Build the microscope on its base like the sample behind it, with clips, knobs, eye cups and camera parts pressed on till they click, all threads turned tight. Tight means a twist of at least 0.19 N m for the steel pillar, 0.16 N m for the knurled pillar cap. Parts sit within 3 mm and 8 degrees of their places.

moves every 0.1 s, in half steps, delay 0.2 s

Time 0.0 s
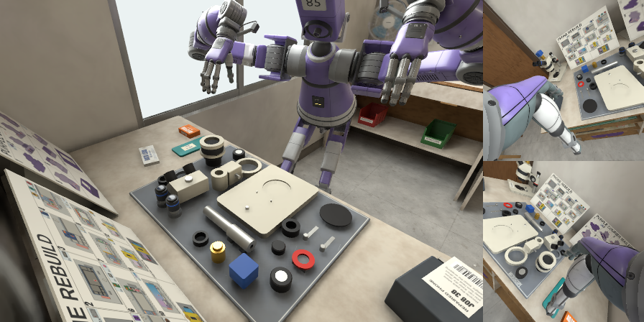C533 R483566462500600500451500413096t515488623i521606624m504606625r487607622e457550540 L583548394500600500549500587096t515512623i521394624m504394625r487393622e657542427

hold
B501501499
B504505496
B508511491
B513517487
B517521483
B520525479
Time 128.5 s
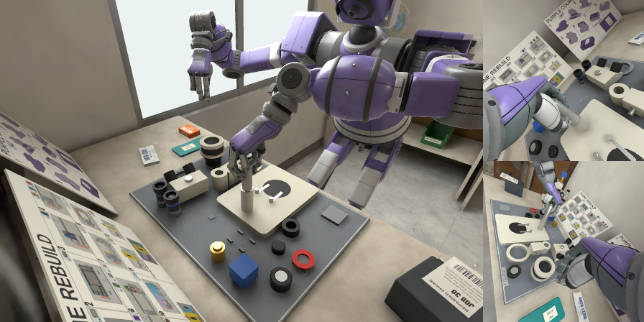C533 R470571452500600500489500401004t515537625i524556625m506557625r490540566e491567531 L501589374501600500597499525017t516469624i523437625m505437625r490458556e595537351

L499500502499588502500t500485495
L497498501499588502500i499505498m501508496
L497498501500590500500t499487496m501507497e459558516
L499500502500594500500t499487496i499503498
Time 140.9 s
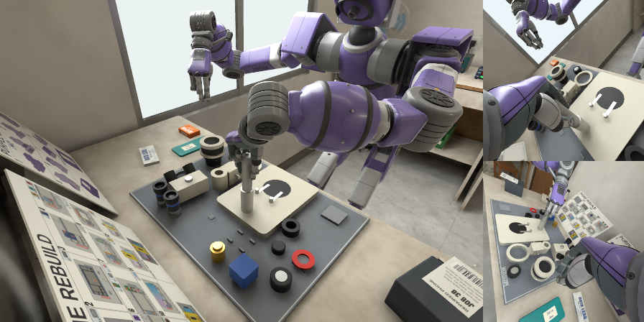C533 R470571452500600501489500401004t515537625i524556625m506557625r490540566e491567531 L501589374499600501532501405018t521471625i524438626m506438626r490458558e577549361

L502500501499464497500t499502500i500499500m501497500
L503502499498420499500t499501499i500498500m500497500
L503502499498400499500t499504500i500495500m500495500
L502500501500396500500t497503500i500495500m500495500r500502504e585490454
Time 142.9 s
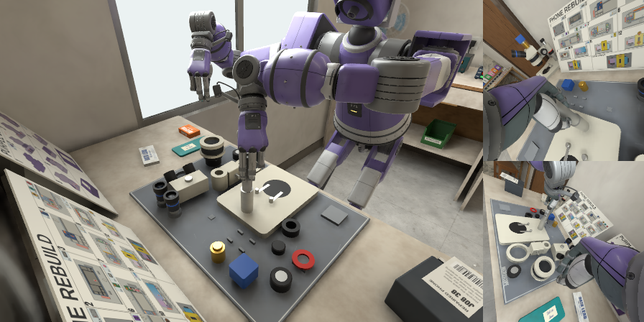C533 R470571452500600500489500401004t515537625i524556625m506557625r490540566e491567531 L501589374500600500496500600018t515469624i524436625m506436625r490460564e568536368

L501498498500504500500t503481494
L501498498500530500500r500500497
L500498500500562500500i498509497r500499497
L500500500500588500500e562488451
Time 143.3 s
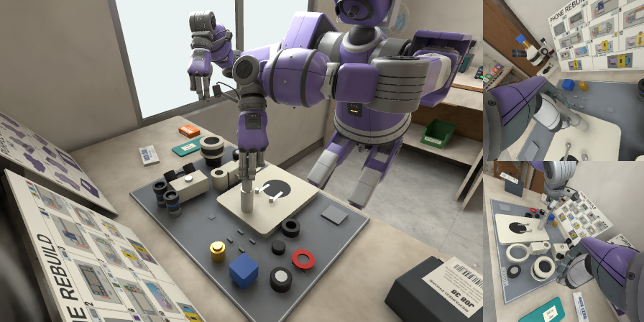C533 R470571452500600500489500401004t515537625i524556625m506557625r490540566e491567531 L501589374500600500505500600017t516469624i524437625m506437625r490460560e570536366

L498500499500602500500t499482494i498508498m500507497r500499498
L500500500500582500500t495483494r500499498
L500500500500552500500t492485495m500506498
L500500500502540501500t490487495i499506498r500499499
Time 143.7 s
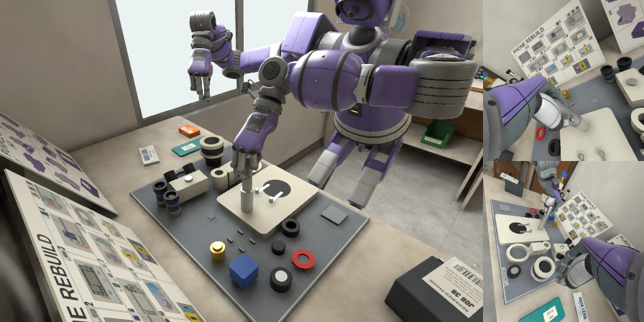C533 R470571452500600500489500401004t515537625i524556625m506557625r490540566e491567531 L501589374500600499564500577015t522468624i523437625m506438625r490458557e583536357

L500500500500498500500t489488496m500505498r500499499
Lt489488496i500504499m500507497
hold
hold
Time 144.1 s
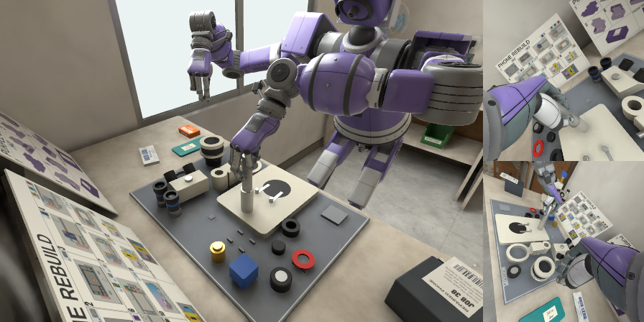C533 R470571452500600500489500401004t515537625i524556625m506557625r490540566e491567531 L500589375500600499570501571015t520467624i523439624m505436625r490457556e585536356

Lt490488495i500502499
L500500500500500500500t490489496m501507497
hold
Li499501500
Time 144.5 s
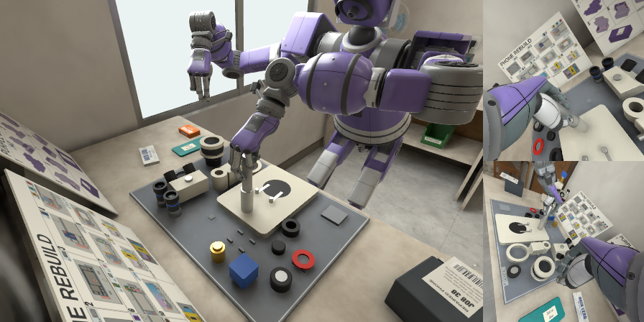C533 R470571452500600500489500401004t515537625i524556625m506557625r490540566e491567531 L500589375500600499570501571015t519467624i524440624m505436625r490457556e585536356

hold
hold
L500500500500500500500
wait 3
L500500500500500500500
hold
Lt492490496i500502499
hold
Lt495493498m500506498
Lt499498499i500499500m500502499
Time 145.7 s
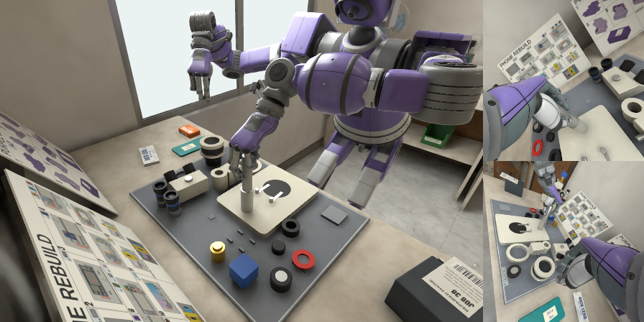C533 R470571452500600500489500401004t515537625i524556625m506557625r490540566e491567531 L500589375499600499571502571015t517468624i523441624m507434626r490457556e584537356

Lt500501500i500498501m500499500
Lt500501500i500497501m500499500
Lt499502500i500497500m500498500
Lt499502500i500497500m500498500
Lt499505500i500495500m500496500r500501502
Lt499505500i500494501m500498500r500501505
Lt498504501r500503506
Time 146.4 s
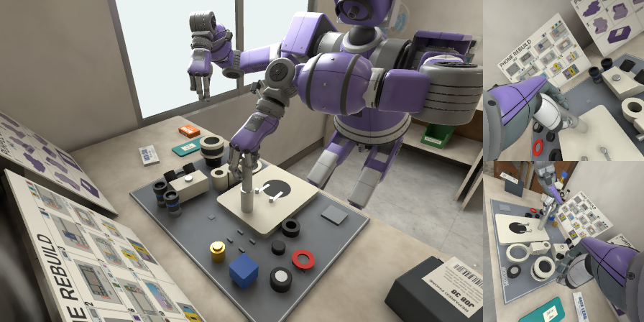C533 R470571452500600500489500401004t515537625i524556625m506557625r490540566e491567531 L500589375499600499571501571021t517471624i523437624m507432626r490457556e584537356

Li500497501r500502506
Lt499501500r500501505
hold
L500500500500494500500r500500502
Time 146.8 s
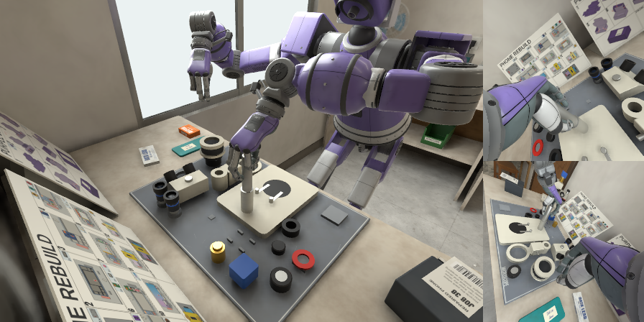C533 R470571452500600500489500401004t515537625i524556625m506557625r490540566e491567531 L500589375499600499571501571030t515476625i523431625m507430626r490460563e584537356

L504500495503476499500
L507500492503464497500
L507502494501476498500
L506502496500492500500
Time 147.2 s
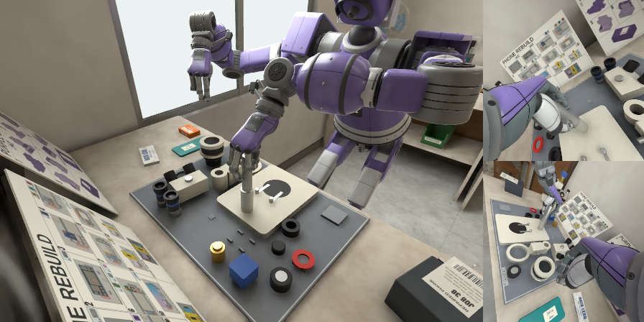C533 R470571452500600500489500401004t515537625i524556625m506557625r490540566e491567531 L501589375500600500562500579030t515476624i523431626m507430626r490460566e582537357

hold
hold
Li501501500m500501500
Lt500496500i501505500m500506500
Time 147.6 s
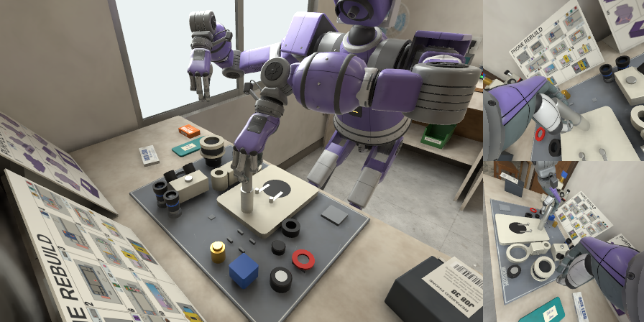C533 R470571452500600500489500401004t515537625i524556625m506557625r490540566e491567531 L502589374500600500556499583030t515476624i523431626m507430626r490460566e582537357

Li500505500
Li500506500m500506500
Lt500497501i500501500m500506500
Lt500497500m500506499
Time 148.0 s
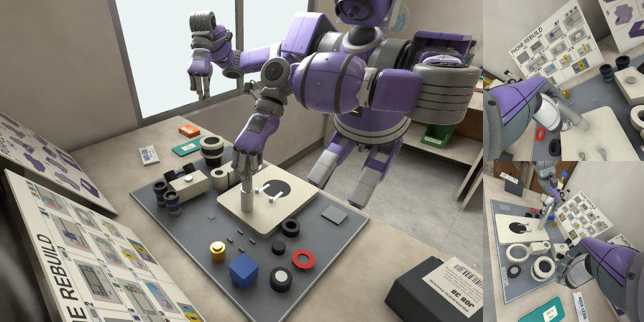C533 R470571452500600500489500401004t515537625i524556625m506557625r490540566e491567531 L502589374500600500556500583022t515472624i524435626m507436626r490460566e582537357

Lt500496500m500501499
Lt501489497i499508498m499506497
Lt503472489i497517494m499515493r500499498
Lt505459478i496525490m498523488r500500497
Lt506457476i496526489m498523488
L499500502r500500497
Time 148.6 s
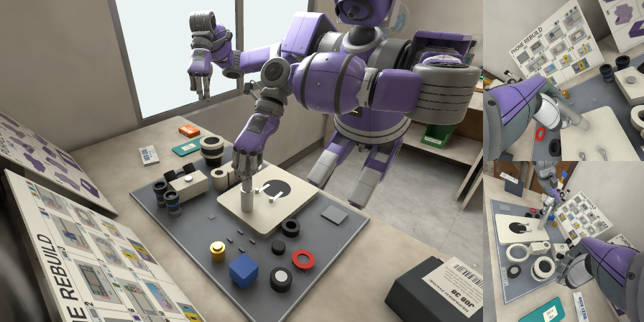C533 R470571452500600500489500401004t515537625i524556625m506557625r490540566e491567531 L502589374500600500556500583016t515468624i524436625m507439625r490460564e582537357

Lm497523487r500500497
Li491522490
Lt506458476r500499497
hold
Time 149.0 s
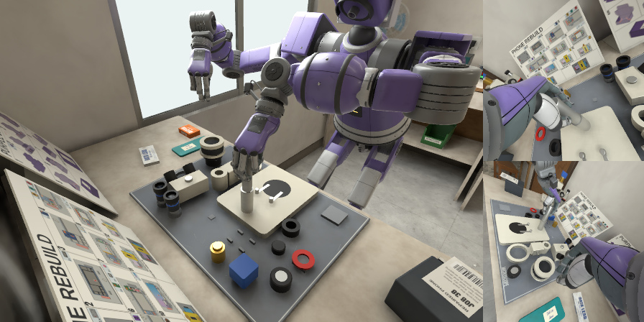C533 R470571452500600500489500401004t515537625i524556625m506557625r490540566e491567531 L502589374500600500556500583013t515467624i529439625m505440625r490460560e582537357

L498500499500506500500t507465482i493520491m501518490r500499497
L499500497500514500500t506471487i494518493m501516492
L498500499502518501500t506468485i493520492r500499498
L497500501502518501500t504464481i493523490m499518490
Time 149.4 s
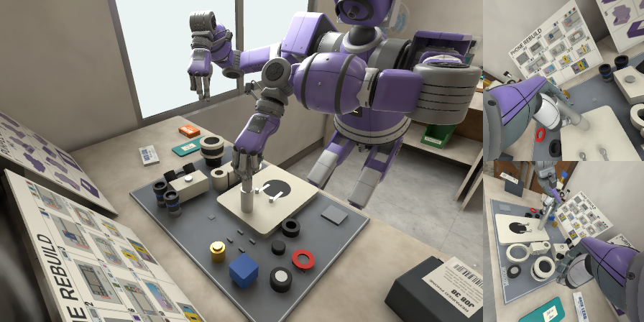C533 R470571452500600500489500401004t515537625i524556625m506557625r490540566e491567531 L502589374500600500560500580014t517467624i527437625m506441625r490459557e583537357

L498500499500520500500t505460478i494525489m500519489r500499499
L498500499500520500500t506459476i494527488m501520488e514498493
L497500501502520501500t504459476r500499500
L496498505502520501500t502458476m498519489
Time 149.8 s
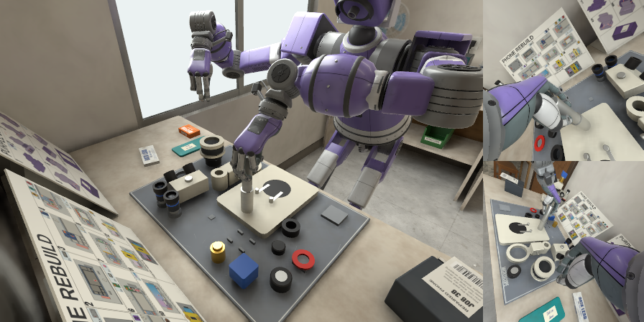C533 R470571451500600500489500401004t515537625i524556625m506557625r490540566e491567531 L502589373500600500570500571013t519468624i531438625m507442625r490457556e586537355

L497500503500518500500
L497500503500512500500
L496500505502510501500
L496500505502508501500t500459476i492528487m499517489
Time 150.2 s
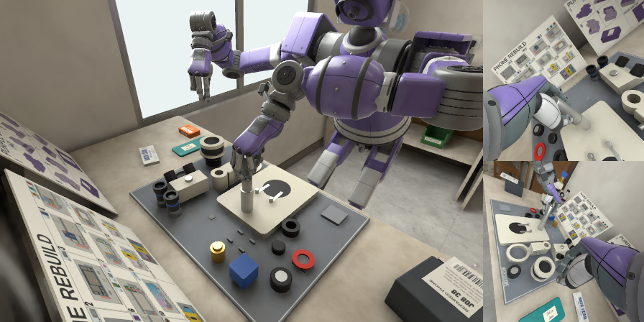C533 R470571451500600500489500401004t515537625i524556625m506557625r490540566e491567531 L502589373500600499578500563013t521467624i527436626m506443625r490457556e589538354

L496498505500508500500
L496500505500508500500
L497500503502512501500t499459477i492528487
L497500503503516499500
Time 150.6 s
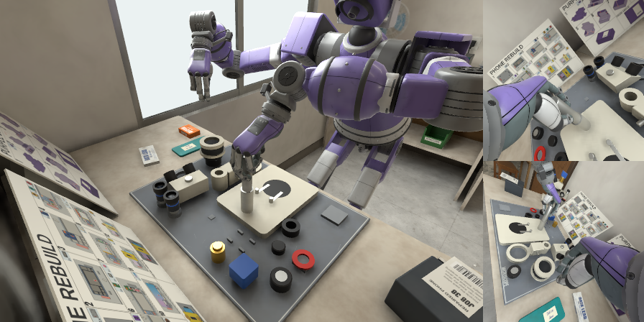C533 R470571452500600500489500401004t515537625i524556625m506557625r490540566e491567531 L502589373500600499581500559012t520467623i527436625m504444624r490457556e590538353

L497500503501520498500
L499498504500522500500e510498496
L499498504500516500500
L498500506500508500500t497459477i494529487m501516491
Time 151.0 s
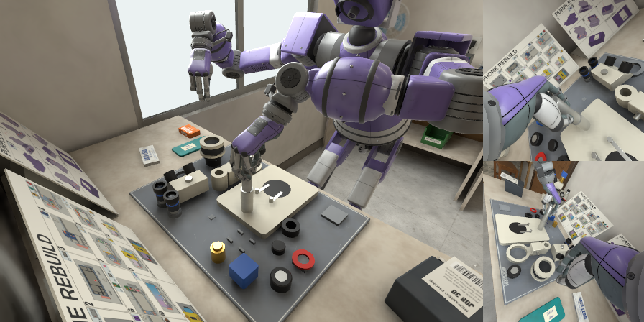C533 R470571452500600500489500401004t515537625i524556625m506557625r490540566e491567531 L502589373500600500588500548012t521467623i526436626m504444624r490457556e592538352

hold
Lt495459477m501515491
L499500502500500500500
hold
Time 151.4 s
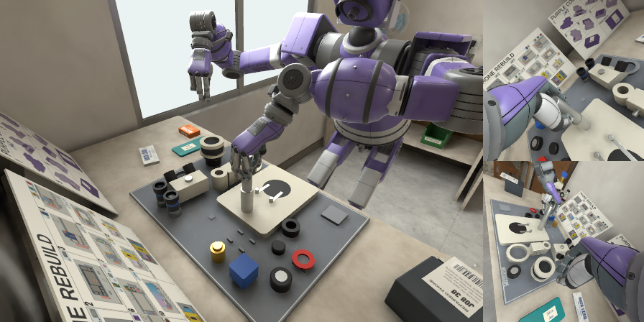C533 R470571452500600500489500401004t515537625i524556625m506557625r490540566e491567531 L502589373500600499589500546012t521467623i524435626m504445624r490457556e592538352

Lt496459477m503517489
hold
hold
Lt493459477m501515491
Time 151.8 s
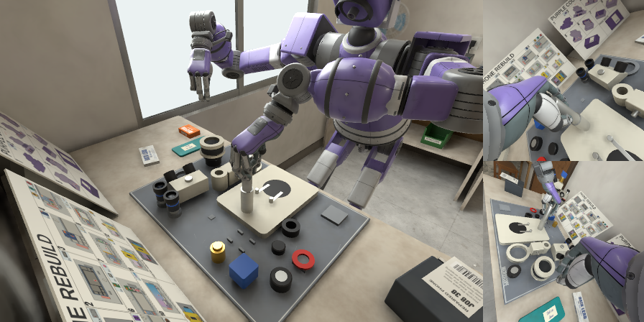C533 R470571452500600500489500401004t515537625i524556625m506557625r490540566e491567531 L502589373500600499589501546012t520467623i523435626m504445624r490457556e592538352

hold
L500500500500500500500t492459477m500514492
hold
Lt492459477m501515491
Lt494460477m504516489
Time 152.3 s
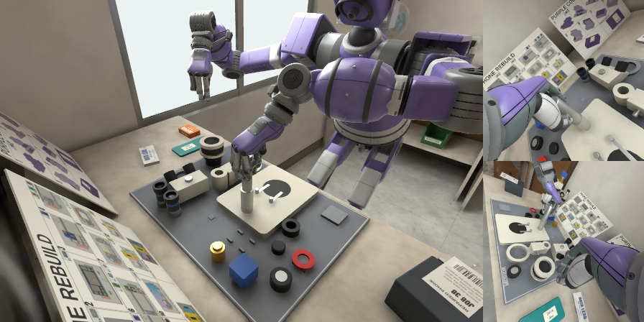C533 R470571452500600500489500401004t515537625i524556625m506557625r490540566e491567531 L502589374500600499589501546011t518467623i522435626m501446624r490457556e592538352

hold
Lt505463480i496534485m500516491
Lt518472485i496527489m499518490
Lt519479489i496526488
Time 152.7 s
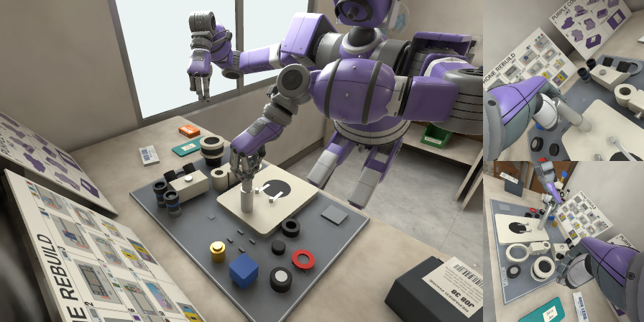C533 R470572451500600501489501401004t515537625i524556625m506557625r490540566e491567531 L501589372499600499588501547000t501449614i523440625m506447623r490457556e592538352

Lt517484490i496523489m497515491
Lt513497498i496514494m498506496r500501503
Lt511518506i499499498m500491501r500501505
Lt508530509i501491500m501482504r500502508
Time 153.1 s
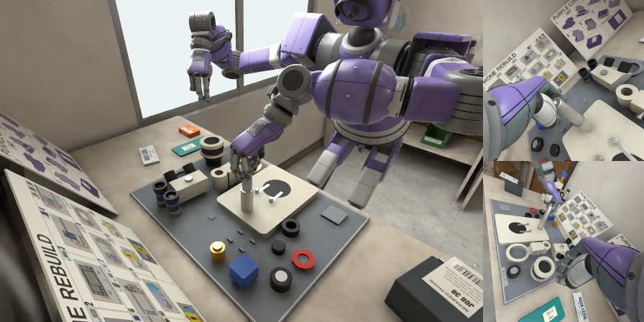C533 R470572451500600501489501401004t515537625i524556625m506557625r490540566e491567531 L501589372499600499588502547000t502446613i523440625m507447623r490457557e593539352

Lt510532509i500491500m501483504r500502507
Lt513526506i499493500m499490502
Lt507510502i499497500
Lt502499501i499500500m499500499r500500501
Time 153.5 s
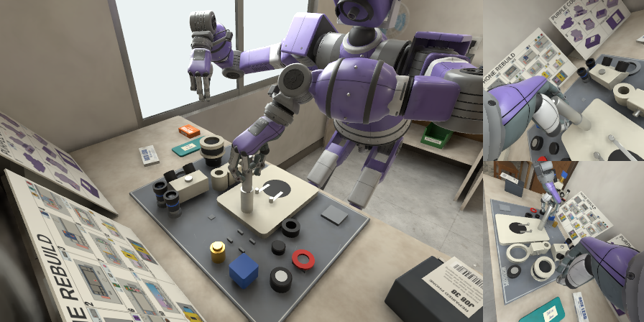C533 R470571452500600500489500401004t515537625i524556625m506557625r490540566e491567531 L502589373500600499589501546034t513479623i524430625m508430627r490460565e593538352

Lt498495500i500501500
hold
L499500502502496501500t499498500
L499500504503480499500t500498500i500501500m500501499
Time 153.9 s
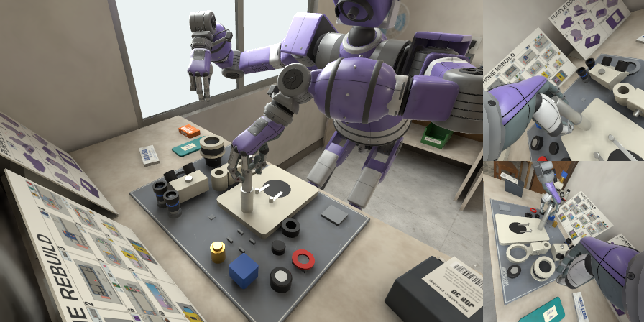C533 R470571452500600500489500401004t515537625i524556625m506557625r490540566e491567531 L502589373500600499589501546033t515478624i523430625m507430626r490460566e593538352

L498500506503470499500
L499498504500480500500
L500500500
L501500498500498500500
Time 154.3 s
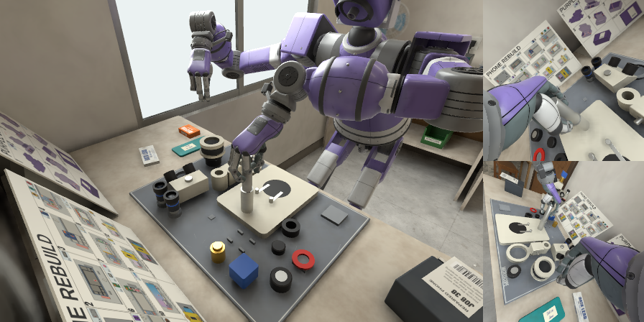C533 R470571452500600500489500401004t515537625i524556625m506557625r490540566e491567531 L502589374500600500581500559031t515476624i523430625m506431625r490460566e589538353

hold
hold
Lt500498500i500503500m500504500
Lt500497500i500504500m500505500
Li500504500m500505500
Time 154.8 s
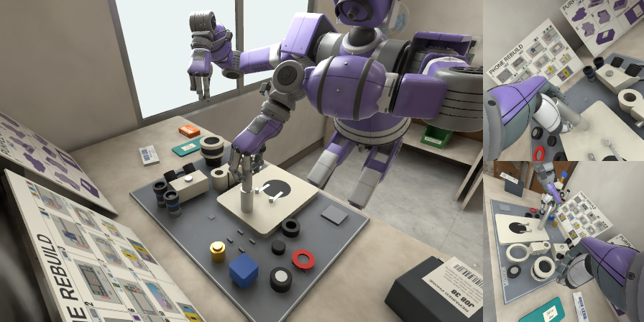C533 R470571452500600500489500401004t515537625i524556625m506557625r490540566e491567531 L502589374500600500580500560030t515476624i523431625m506431625r490460566e589538353

Lt500497500i500505500m500505500
Lt500497501i500499500m500505500
Lt500497501i500499500m500500499
Lt500496500m500499499
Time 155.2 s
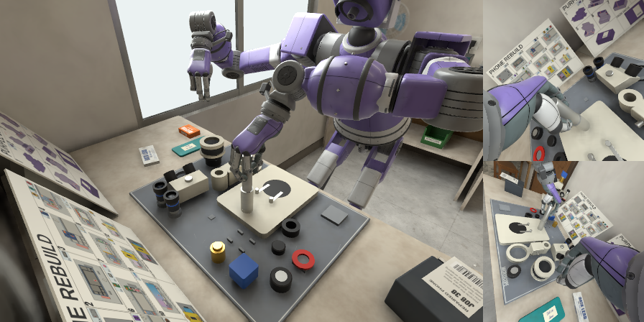C533 R470571452500600500489500401004t515537625i524556625m506557625r490540566e491567531 L502589374500600500580500560022t515473624i524434626m507437626r490460566e589538353

Lt500494500
Lt500494500
Lt501490497i499506498m500505498r500500499
Lt503475490i498514496m499513495r500500497
Lt505462480i497521492m499520490
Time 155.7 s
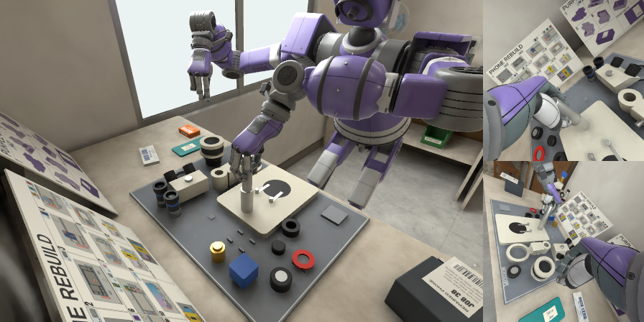C533 R470571452500600500489500401004t515537625i524556625m506557625r490540566e491567531 L502589374500600500580499560018t515468625i523434625m507436625r490460566e589538353

Lt505461479i497522492r500500497
Lt505459478i497523492m499520490r500500497
Lt506457475i497524491m498522489
Lr500500497
Li497524490
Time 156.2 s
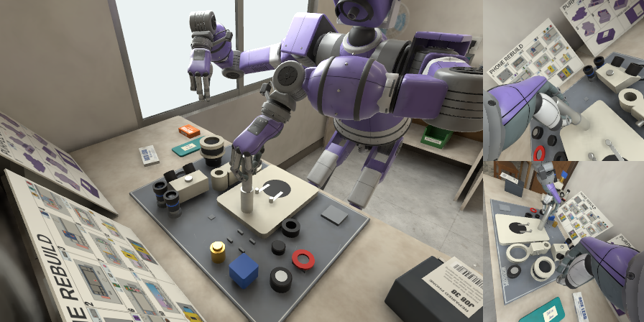C533 R470571452500600500489500401004t515537625i524556625m506557625r490540566e491567531 L502589374500600500580500560016t516467624i523435625m507437625r490460561e589538353

L498500499500504500500i497526489m503514492r500499497
L498500499500510500500t505458475m504510495
L495500502500516500500m502506497r500499498
L493498506500522500500i490526489m500504498r500499498
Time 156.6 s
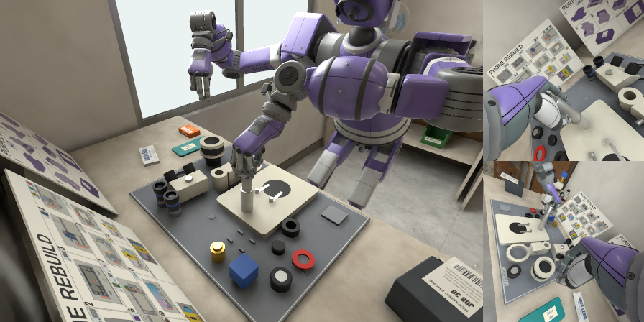C533 R470571452500600500489500401004t515537625i524556625m506557625r490540566e491567531 L503589373500600500582500558009t518465624i530435625m506448621r490459558e590538353

L493498506500522500500
L493500506502516501500i493529488r500499499
L491498505502510501500
L491498507500508500500i501530487m500502499
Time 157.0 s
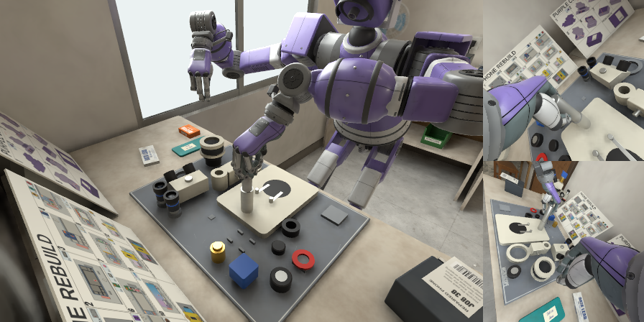C533 R470571452500600500489500401004t515537625i524556625m506557625r490540566e491567531 L503589373501600500588500547008t518464623i519432625m505449620r490458556e593539352

L493498508500508500500
L493498506500510500500
L491498505500510500500t504460476i496532486m501500500
L491498505499514502500e503496499
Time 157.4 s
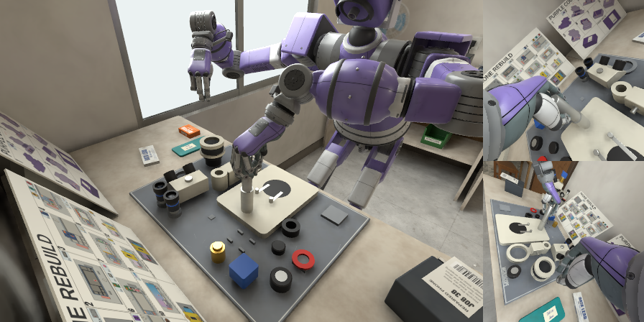C533 R470571452500600500489500401004t515537625i524556625m506557625r490540566e491567531 L503590373501600500590499543008t516463623i520432626m505450620r490457556e593539351

L493498506501520503500t503460476m501499501e505498498
L493498508502522501500e505502498
R497502501 L497500501500494500500
Li492531486m500499502
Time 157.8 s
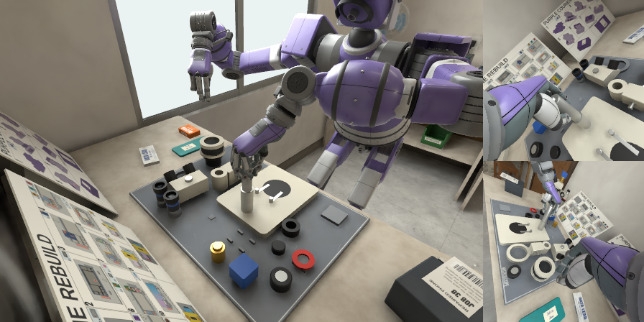C533 R470571451500600501489500401004t515537625i524556625m506557625r490540566e490568530 L503589372501600500595499533008t517464623i527433626m506450620r490457556e595539351

hold
hold
hold
L500500500500500500500
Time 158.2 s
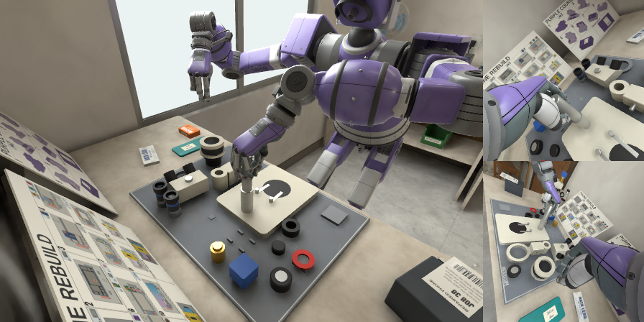C533 R470572452500600500489500401004t515537625i524556625m506557625r490540566e491568531 L503589373500600500592500539007t516463623i527432626m505449621r490457556e594539351

hold
Li493533485m500499501
hold
L500500500500500500500
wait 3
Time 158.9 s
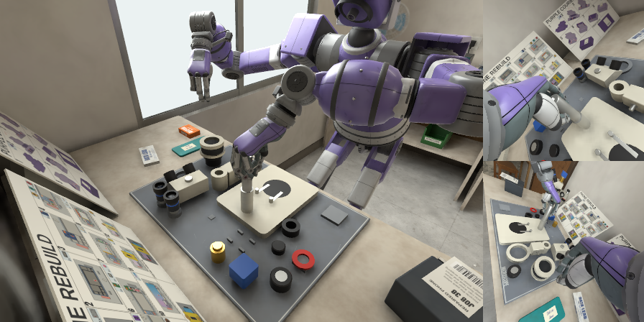C533 R470572452500600500489500401004t515537625i524556625m506557625r490540566e491568531 L503589373500600500592500539008t515463623i525431626m505449621r490457556e595539351

Lt503468483i496528489
Lt501487495i498511497
Lt500501500i499500500m500499500
Lt500501500i499499500
Lt500502500i500499500m500498500
Lt500502500i500498500m500497501
Lt500506500i500496500m500491502r500500501
Lt500512501i499491499m500480503r500501505
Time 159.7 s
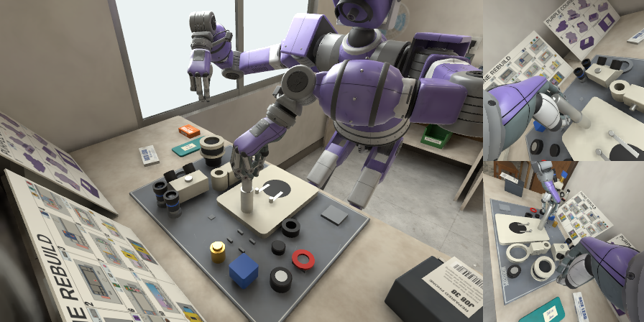C533 R470572452500600500489500401004t515537625i524556625m506557625r490540566e491568531 L503589372500600500592500539012t515465623i525429626m505448621r490457556e595539351

Lt500511501i499495499m501477503r500503506
Li500499500m501485502r500502507
Li500503500m501497501r500501505
Li500505500m500503500r500500504
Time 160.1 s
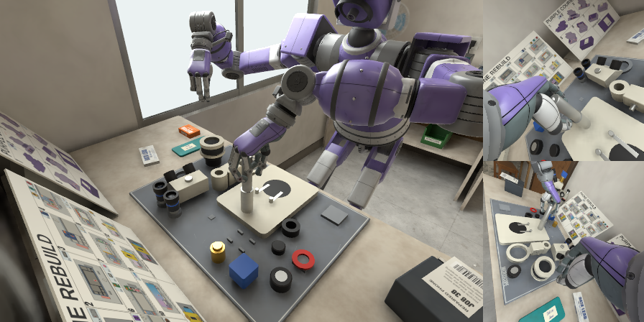C533 R470572452500600500489500401004t515537625i524556625m506557625r490540566e491568531 L503589373500600500592500539037t514476624i524422625m506427625r490459561e595539351

Lm500503500
Li500503500
hold
hold
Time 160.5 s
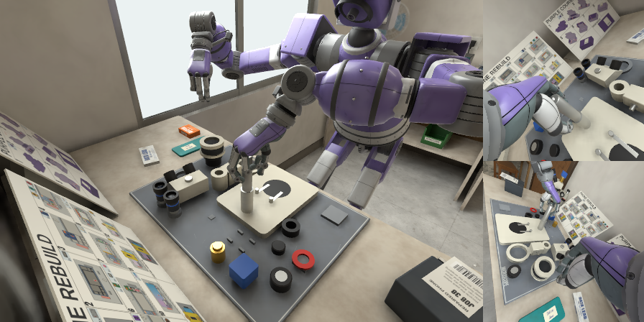C533 R470572452500600500489500401004t515537625i524556625m506557625r490540566e491568531 L503589373500600500592500539036t514478624i524427625m506428625r490460566e595539351

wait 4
L500498500
L498484499500502500500
L497464501
L497438501
L499422497t501503500i500497500m500497500
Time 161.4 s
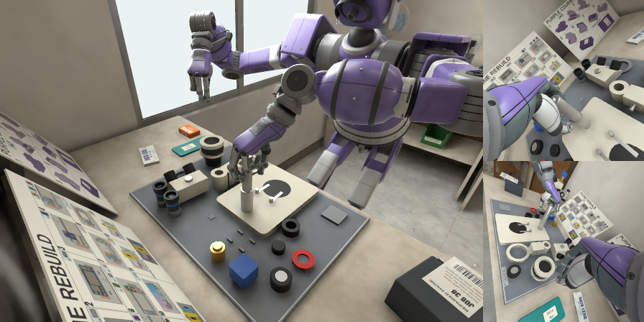C533 R470572452500600500489500401004t515537625i524556625m506557625r490540566e491568531 L503587373500600500592500539035t514478624i524428625m506428625r490460566e595538351

L506456474501490498500t501509500i500492500m500492500
L514506448501476498500t500511500i500490500m500490500e515496495
L522542433500468500500e524512488
L527558431499464502500e522524489
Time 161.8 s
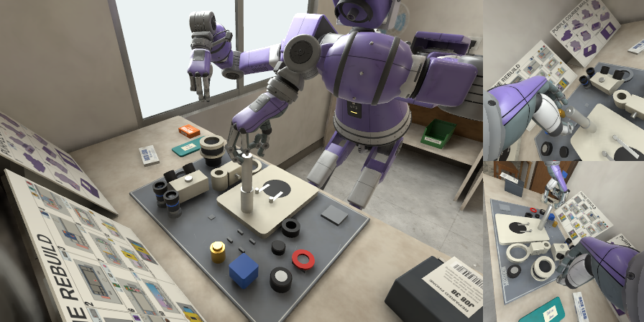C533 R470572452500600500489500401004t515537625i524556625m506557625r490540566e491568531 L503576369501600500590499543046t515484624i524422626m506422625r490460566e596534351

L535566449500464500500e526526489
L547568467500464500500
L559566491498464499500
L567566509498464499500
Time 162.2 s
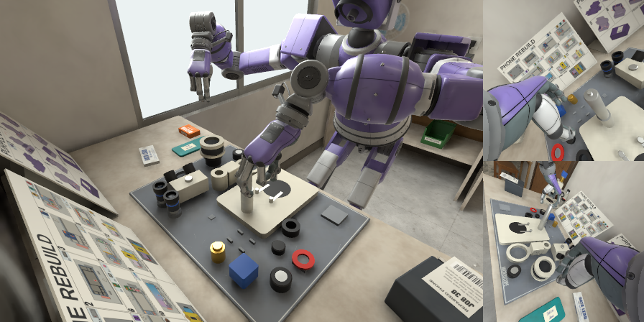C533 R470572452500600500489500401004t515537625i524556625m506557625r490540566e491567531 L510589357500600500575500566057t515489624i524417625m506417625r490460566e602539349

L558556516500468500500
L549548517500474500500
L534540511500484500500
L520534508
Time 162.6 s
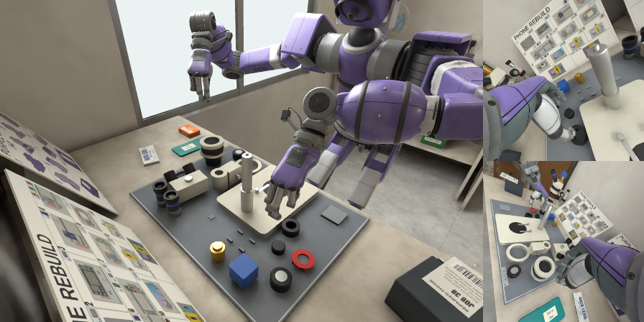C533 R470572452500600500489500401004t515537625i524556625m506557625r490540566e491567531 L523602358500600500557500582057t515489624i524417625m506417625r490460566e607545347

L507520503
hold
L500500500
Le498492499
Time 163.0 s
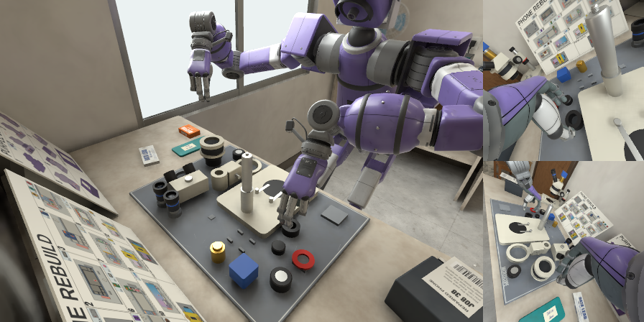C533 R470572452500600500489500401004t515537625i524556625m506557625r490540566e491567531 L527608359500600500553500585057t515489624i524417625m506417625r490460566e608548347

hold
hold
R500498500
hold
